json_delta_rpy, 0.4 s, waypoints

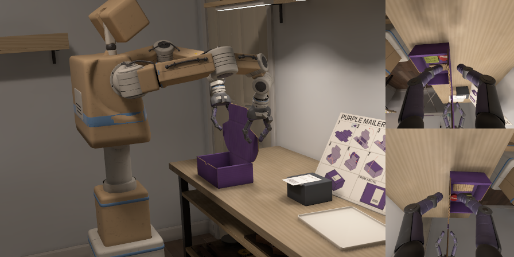R 510 -155 1024, 0 34 -94, -100 0 0, 28, tips 0 -22 146, 0 22 147. L 513 145 1025, -1 -34 -94, 100 -3 0, 29, tips 0 23 146, 0 -22 147. Base. Camera -337 -1892 1458, 32 93 -19, 94 -34 -6

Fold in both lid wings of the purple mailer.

{"right": {"position": {"x": 0.7, "y": -0.6, "z": -0.4}, "rotation": {"roll": 0.1, "pitch": -0.1, "yaw": 0.5}, "grip": 0.11, "thumb": {"thumb_x": 0.0, "thumb_y": 7.2, "thumb_z": 0.0}, "index": {"index_x": 0.0, "index_y": -8.7, "index_z": 0.0}}, "left": {"position": {"x": -0.1, "y": 0.7, "z": 0.7}, "rotation": {"roll": 0.0, "pitch": 0.0, "yaw": -0.5}, "grip": 0.09, "thumb": {"thumb_x": 0.0, "thumb_y": -8.9, "thumb_z": 0.0}, "index": {"index_x": 0.0, "index_y": 10.4, "index_z": 0.0}}, "base": {"forward": 0.2, "left": -0.1, "turn_left": -0.1}}
